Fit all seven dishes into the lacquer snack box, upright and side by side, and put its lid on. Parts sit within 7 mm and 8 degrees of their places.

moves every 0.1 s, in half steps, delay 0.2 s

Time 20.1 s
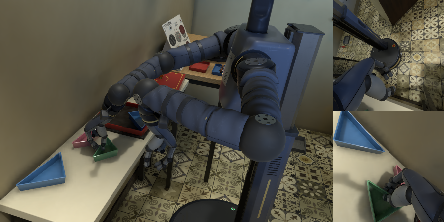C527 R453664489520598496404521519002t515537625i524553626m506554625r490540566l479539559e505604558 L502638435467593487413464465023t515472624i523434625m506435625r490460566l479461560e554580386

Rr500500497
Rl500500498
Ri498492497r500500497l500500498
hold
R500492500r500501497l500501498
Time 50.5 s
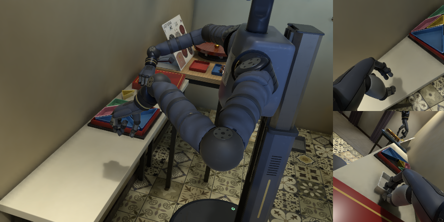C527 R491664618496596473484473405002t515538625i524555626m506554627r490540566l479539560e565593659 L478638475500600500594500467023t515472625i524434625m506434625r491460566l479461560e537593394

Rt502517494i498493497m499492496
Rm499492496r500500497e504512499
Rr500500497l501501497e508520498
Re511524497
Rr500500497e507526496
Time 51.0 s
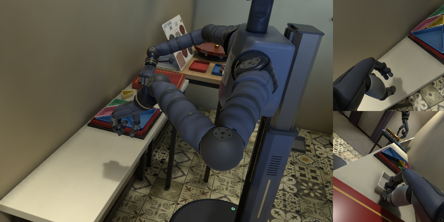C527 R491664618496596473484473405000t515540624i523554625m506554625r490540563l479539557e565594659 L478638475500600500594500467023t515472625i524434625m506434625r491460566l479461560e537593394

Rr500500497l500500498e507524496
Re507524496
Rr500501497l500500498e508528493
Re508532491
Re508532491
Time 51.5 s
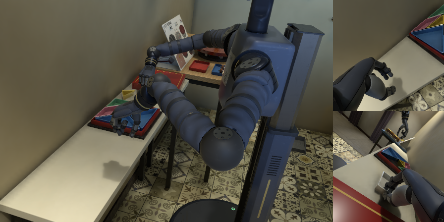C527 R491664618496596473484473405000t515540624i523554625m506554625r491540559l479540553e568600658 L478638475500600500594500467023t515472625i524434625m506434625r491460566l479461560e537593394

Rt501515494r499501499l500501499e507534489
Re507536488
Re505542484
Rr500501499l500501499e504548480
Re504548478
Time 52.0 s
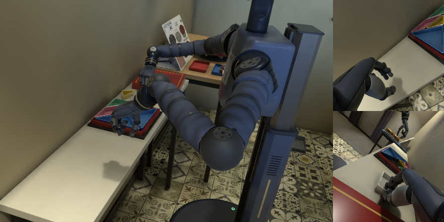C527 R491664618496596473484473405000t515540624i523554625m506554625r490542557l479541551e570609655 L478638475500600500594500467023t515472625i524434625m506434625r491460566l479461560e537593394

Re501548475
Re498550471
R500490500496498501500e496542474
R500474500490498503500e497524484
R499456496486502502500e500508494
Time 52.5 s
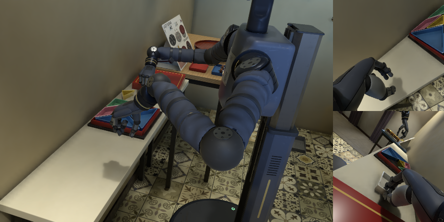C527 R491664618495596473484472405000t515540624i523554625m506554625r490542556l478542551e571622649 L478638475500600500594500467023t515472625i524434625m506434625r491460566l479461560e537593394

R498440488482504501500e502498501
R495442462484508503500
R489460428492518502500
R485480404498530501500
R485492396500540500500
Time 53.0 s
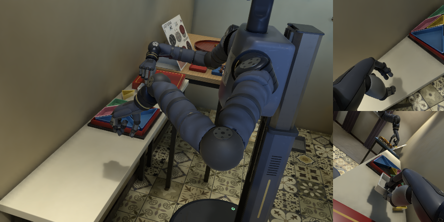C527 R491652614492592461482461410000t515540624i523555626m506554626r490542556l478542551e572625647 L478638475500600500594500467023t515472625i524434625m506434625r491460566l479461560e537593394

R486498398500550500500
R486500400498556501500
R489500407499558502500
R490500419499554502500e518536469
R490498428499550502500e508560443
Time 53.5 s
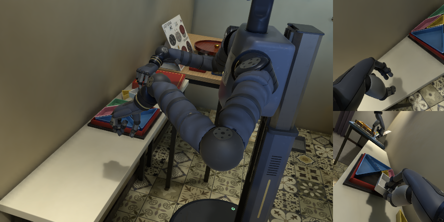C527 R486650588479592467449461424000t515540624i523555626m506554626r490542556l478542551e581630644 L478638475500600500594500467023t515472625i524434625m506434625r491460566l479461560e537593394

R491498436499548502500e504578417
R493496450501542502500
R496496474501524502500
Rt501514495i499492497r500501500
hold
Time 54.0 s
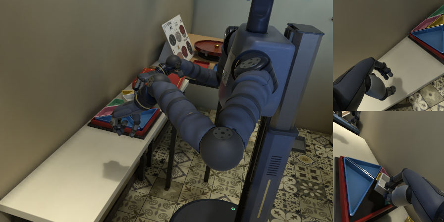C527 R484650570466592479421460454000t515540624i523555626m506554626r490542556l478542551e583645628 L478638475500600500594500467023t515472625i524434625m506434625r491460566l479461560e537593394

hold
hold
R500514500500496500500
R499530502500494500500
R501536502
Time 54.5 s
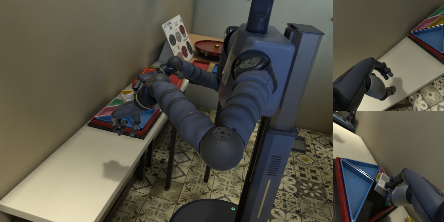C527 R483649569464591481420460456000t515540624i524554626m506554626r490543556l478542551e583647626 L478638475500600500594500467023t515472625i524434625m506434625r491460566l479461560e537593394

R500534500
R500532500
R500528500
R502522499
R502514499
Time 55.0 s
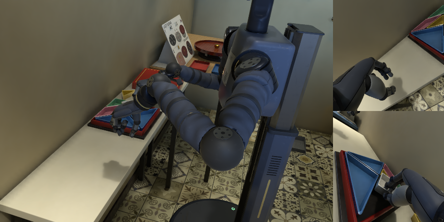C527 R483658569465591480421460454000t515540624i524554626m506554626r490543556l478542551e586647626 L478638475500600500594500467023t515472625i524434625m506434625r491460566l479461560e537593394

R500508500
hold
hold
R500500500t500510496i499494497m499494497
R500498500t500504499i500498499m500498499
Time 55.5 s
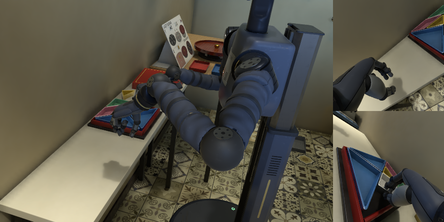C527 R483662569465591480421460454000t515540624i524554626m506554626r490543556l478542551e588647625 L478638475500600500594500467023t515472625i524434625m506434625r491460566l479461560e537593394

Rt500499500i500501500m500501500
R500494500t500498500i500502500m500502500
R500480500t500497500i500503500m500503500
R499466502500502500500t500496500i500504500m500504500
R495452512501510498500t500489500i500510500m500510500r500498503l500499503
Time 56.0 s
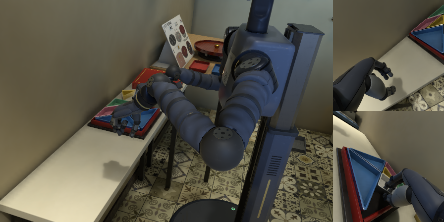C527 R483661569465592480421460454004t515537624i524556625m506556626r490543556l478542551e587647625 L478638475500600500594500467023t515472625i524434625m506434625r491460566l479461560e537593394

R489444526503522495500t500492500i500508500r500497504
R480460550503544491500r500499505l501498506
R472482571503562489500r500499503l500499503
R466498581502570487500
R465504584502572485500r500500502l500500502
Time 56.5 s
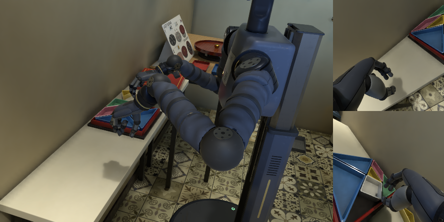C527 R480650578466593490410465474023t515528624i524566625m506566626r490541561l479540555e582649623 L478638475500600500594500467023t515472625i524434625m506434625r491460566l479461560e537593394

R463508584502572485500r500500502
R465508584500570485500
R469506576498564486500r500500502l500500502
R474506564497552489500r500500502
R484504536500530494500
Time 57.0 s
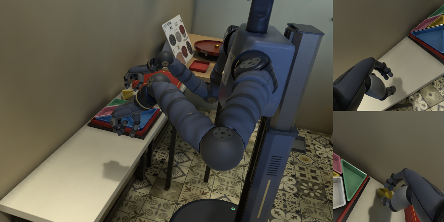C527 R471651601478597507409477535023t515528624i524566625m506566626r490541563l478540558e569655608 L478638475500600500594500467023t515472625i524434625m506434625r491460566l479461560e537593394

R495502512501512498500r500500502l501500501
hold
hold
R500524500t500504500i500496500m500495500
R500546500t500505500i500495500m500494500
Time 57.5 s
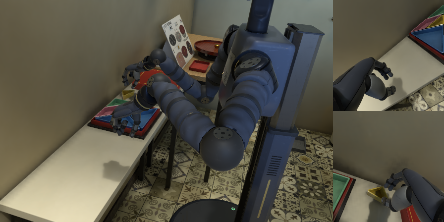C527 R469652608484598510417481553023t515528624i524566625m506566626r490541566l479539560e561655604 L478638475500600500594500467023t515472625i524434625m506434625r491460566l479461560e537593394

R500548500t500505500i500495500m500494499
R500536500501498502500t500505500i500495500m500494499
R500522500t500504500i500495500m500494500
R500512500t500504500i500495500
Rt500505500i500494500m500495500
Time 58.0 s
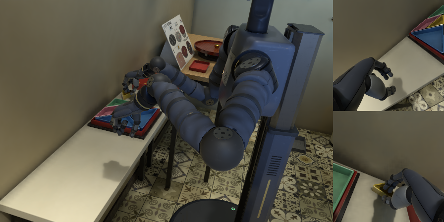C527 R468661608484598510417481552010t515534624i524559626m506558625r490541566l479539560e567656603 L478638475500600500594500467023t515472625i524434625m506434625r491460566l479461560e537593394

Rt500505500i500494500m500495500
Rt500503500i500495500m500498500
Rt501504498i499498498m500498498r500500499
R500498500t501509496i498497498m500496497r500500497l500500498
R502486499501500502500t501513495i498496497m500495496
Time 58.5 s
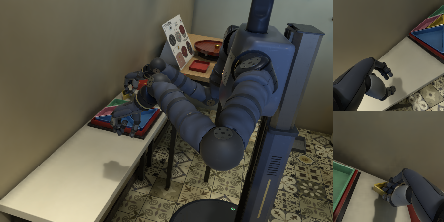C527 R468662608483598510417481552002t515537625i525553626m506554626r490541566l479539560e568657603 L478638475500600500594500467023t515472625i524434625m506434625r491460566l479461560e537593394

R502468499504500505500t501512496m499495497r500500497l501500497
R506448494504492507500i499494498r500500497
R510438486505478509500t501510497m499494498l501500498
R518450478504462505500r500500497l500500498
R524470470501448502500
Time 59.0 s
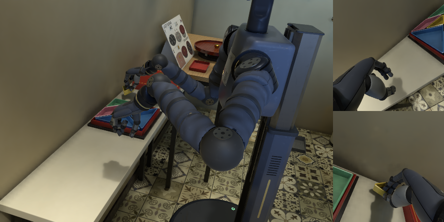C527 R469654606479597511415476548000t515539624i524554625m506554625r490541562l479539556e567656604 L478638475500600500594500467023t515472625i524434625m506434625r491460566l479461560e537593394

R527484465500440500500r500500497l500500498
R529492464500438500500
R527498465498440501500t501511496i498495498m500495497r499501497l500501498
R526500463498440501500
R527500465498438501500
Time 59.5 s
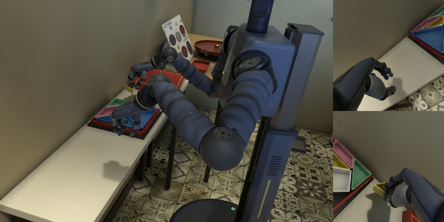C527 R476648597474597501403474500000t515538624i524553625m506553625r491540559l479540554e574652617 L478638475500600500594500467023t515472625i524434625m506434625r491460566l479461560e537593394

R527500465498438499500i499495498r500501499l500501498
R525500465498440499500
R524500463498440501500
R524500463498438501500r500502499e484474530
R524500463500438500500e473480521
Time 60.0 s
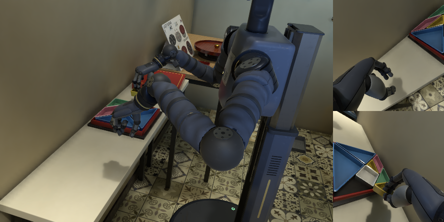C527 R483648587478597487418474449000t515539624i523554625m506553625r490542556l478541551e579642632 L478638475500600500594500467023t515472625i524434625m506434625r491460566l479461560e537593394

R522500464499440498500e464484513
R522500464498440499500e460488506 L500500500
R522500468498446499500e458494500
R517500474500456500500
R510498484500474500500
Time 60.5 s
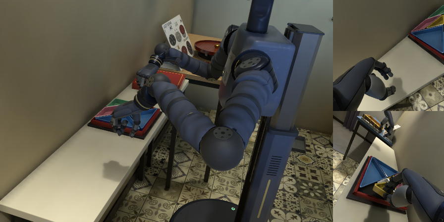C527 R490648577489597477459474413000t515539624i523554625m506553625r490543556l478541551e572637637 L478638475500600500594500467023t515472625i524434625m506434625r491460566l479461560e537593394

hold
hold
R500500500
R499502498498500501500
R501516498496500501500
R504528499494500502500
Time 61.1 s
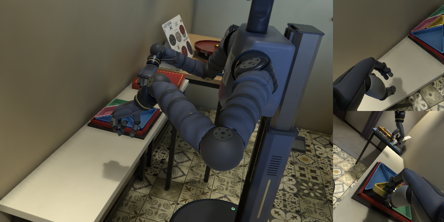C527 R492648574492597475473474407000t515539624i523554625m506553625r490543556l478541551e566637636 L478638475500600500594500467023t515472625i524434625m506434625r491460566l479461560e537593394

R502534499
R500532500
R500528500
R500524500
R502518499
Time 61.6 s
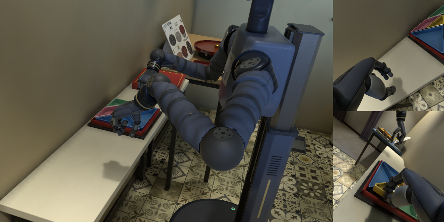C527 R492654573492596472473471408000t515539624i523554625m506553625r490543556l478541551e570639635 L478638475500600500594500467023t515472625i524434625m506434625r491460566l479461560e537593394

R502514499
R500508500
hold
hold
Rt501507498i499496499m500495498
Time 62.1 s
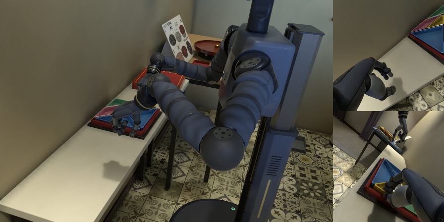C527 R492658573491596472473471408000t515539624i524554625m506554625r490543556l478541551e571640634 L478638475500600500594500467023t515472625i524434625m506434625r491460566l479461560e537593394

R500504500t500502499i500499499m500498499
R500502500t500499500i500501500m500501500
R500498500t500498500i500502500m500502500
R500484500t500496500i500503500m500503500
R501464502t500495500i500504499m500504499
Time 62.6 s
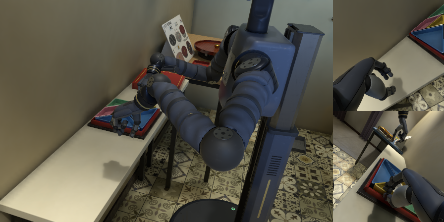C527 R492658573491596473473471408002t515539623i524556626m507555626r490543556l478541551e571640634 L478638475500600500594500467023t515472625i524434625m506434625r491460566l479461560e537593394

R503446518502506499500t500487501i500512500m500513500r500498504l500500503
R507440538504512499500t500480501i500519500m500520500r500499503l500499503
R513456569506524498500i500517500m500518500r500498507l501498506
R516480595509534495500r500499504l500499503e561466536
R518494607508536493500i500504500r500500504e569470529
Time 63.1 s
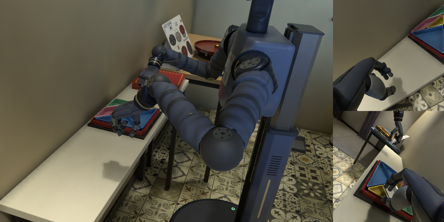C527 R493648577491596474469473409027t515526624i524568626m507568626r490542558l478541553e571636638 L478638475500600500594500467023t515472625i524434625m506434625r491460566l479461560e537593394

R519498609508536493500t500498500r500500502l500500502e569472521
R519500609510538493500r500500502e565476514
R518502607510538493500r500500502
R517502610508538493500r500500502l500500502
R517502610508538491500r500499501
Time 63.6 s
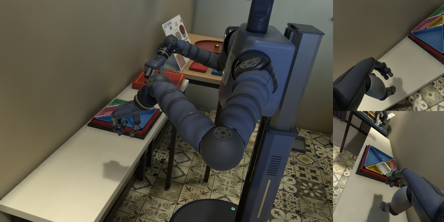C527 R497645606489598485439482423048t515515624i524578625m507579625r490541564l478540557e588628645 L478638475500600500594500467023t515472625i524434625m506434625r491460566l479461560e537593394

R517502610507538489500r500499501
R517502610507538489500l501499501
R517504612507538489500
R517504610507538489500
R516504600505534490500
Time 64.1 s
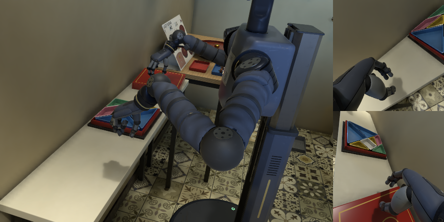C527 R502645636493600495415491448049t515515624i524578625m507579625r490540566l478539559e598625646 L478638475500600500594500467023t515472625i524434625m506434625r491460566l479461560e537593394

R513504584504528493500
R506504548503518495500
R503502516
hold
hold
